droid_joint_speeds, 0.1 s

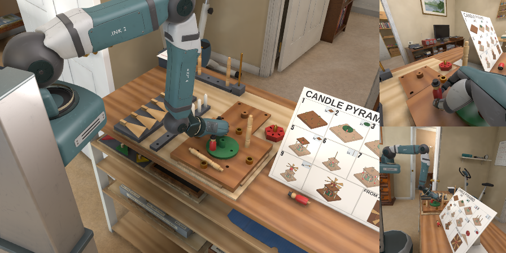R joints 35 74 113 -63 59, 505 -266 54, 69 15 -71, 21 -98 0, 8, tips 15 30 124, 16 62 126, 7 43 67. Torso joints 810. Base. Camera -418 -545 843, 72 30 -63, 38 -92 -1

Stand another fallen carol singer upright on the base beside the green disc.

[0.00, 0.05, -0.03, -0.01, 0.00, 1.00, 0.000, 0.000, 0.000, 0.000, 0.000, 0.000, 0.000, 0.000, 0.000, 0.000, 0.000, 0.000, 0.00]
